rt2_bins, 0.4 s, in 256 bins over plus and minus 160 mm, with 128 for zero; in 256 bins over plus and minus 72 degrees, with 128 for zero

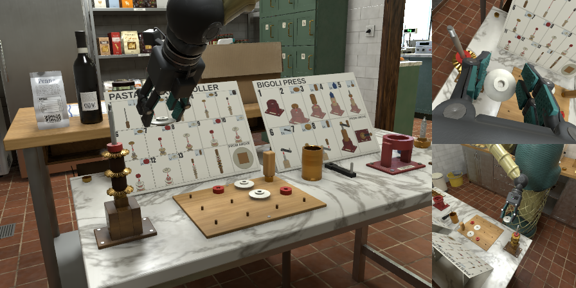R 647 356 255, 64 30 -71, 43 -90 1, 52. Camera -57 331 373, 96 -11 -27, -13 -99 -4

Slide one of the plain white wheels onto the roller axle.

0 130 172 178 128 128 128 158
